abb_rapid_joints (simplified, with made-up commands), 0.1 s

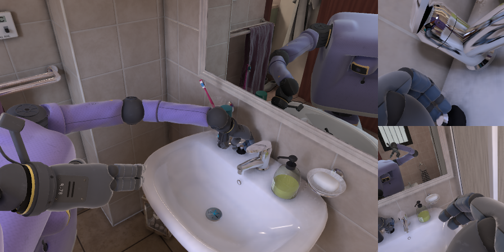R joints 112 39 -44 131 -97 90 -59, 405 -65 1202, 7 79 -61, 99 -13 -6, 83, tips 17 -11 104, 26 92 107, 7 92 107. L joints 87 37 -71 56 40 -62 29, 749 420 857, 3 30 -95, -98 -16 -9, 22, tips 17 -21 106, 26 -59 107, 7 -59 107. Torso joints 228. Camera 524 -414 1531, 3 82 -57, 100 -3 1
T_ROB_R: MoveAbsJ [111.6,38.7,-44.3,131.1,-96.9,89.5,-58.6], v10, fine, tool0;
T_ROB_R: g_MoveTo 82.6;
T_ROB_R: Set_thumb [16.7,-10.8,104.2];
T_ROB_R: Set_index [26.3,91.7,106.6];
T_ROB_R: Set_middle [7.2,91.7,106.6];
T_ROB_L: MoveAbsJ [87.2,37.5,-70.9,56.3,40.1,-61.8,29.2], v10, fine, tool0;
T_ROB_L: g_MoveTo 21.8;
T_ROB_L: Set_thumb [16.8,-21.3,105.7];
T_ROB_L: Set_index [26.3,-58.7,106.8];
T_ROB_L: Set_middle [7.2,-58.7,106.8];
Set_torso [228.0];

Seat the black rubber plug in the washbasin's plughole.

T_ROB_L: g_MoveTo 13.2;
T_ROB_L: Set_thumb [16.8,-25.4,105.7];
T_ROB_L: Set_index [26.3,-52.9,106.8];
T_ROB_L: Set_middle [7.2,-52.9,106.8];
